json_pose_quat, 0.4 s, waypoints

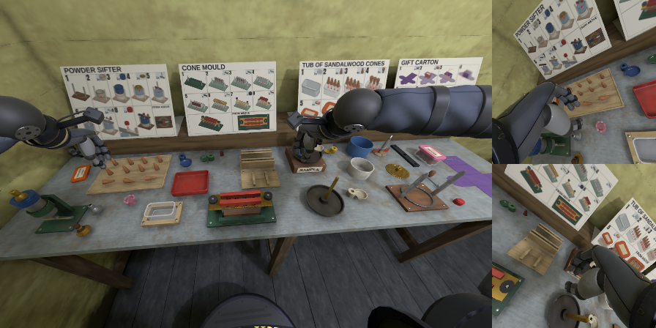R 490 -216 211, 0 0 -100, 100 -2 0, 20, tips 15 29 125, 24 64 125, 6 64 125, -10 40 66, -21 39 60. L 521 378 209, 1 0 -100, -95 -32 0, 22, tips 15 -29 124, 24 -65 126, 6 -66 125, -10 -40 66, -21 -39 59. Base. Camera 131 -8 544, 71 -7 -70, -10 -100 0
{"right": {"position": [0.490, -0.216, 0.211], "rotation": [0.000, 0.713, 0.701, 0.003], "gripper": 0.020, "thumb": [0.015, 0.029, 0.125], "index": [0.024, 0.064, 0.125], "middle": [0.006, 0.064, 0.125], "ring": [-0.010, 0.040, 0.066], "little": [-0.021, 0.039, 0.060]}, "left": {"position": [0.521, 0.378, 0.209], "rotation": [0.001, -0.814, 0.581, -0.002], "gripper": 0.022, "thumb": [0.015, -0.029, 0.124], "index": [0.024, -0.065, 0.126], "middle": [0.006, -0.066, 0.125], "ring": [-0.010, -0.040, 0.066], "little": [-0.021, -0.039, 0.059]}, "base": [0.000, 0.000, 0.000]}

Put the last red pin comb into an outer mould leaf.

{"right": {"position": [0.491, -0.221, 0.213], "rotation": [0.001, 0.713, 0.701, 0.003], "thumb": [0.015, 0.030, 0.125]}, "left": {"index": [0.024, -0.066, 0.126], "little": [-0.021, -0.039, 0.060]}}
